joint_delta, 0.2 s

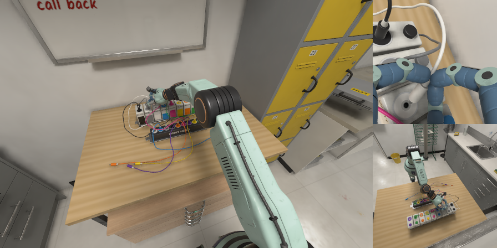R joints -2 49 63 78 33 -17, 799 163 157, 66 56 -50, 70 -70 14, 2, tips 0 -14 133, 2 2 133, -9 6 132. Torso joints 291. Base. Camera 49 184 647, 68 -23 -70, -32 -95 0

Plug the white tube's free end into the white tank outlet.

R500500500500500500498t500506497i494496495m504497497 B500500500
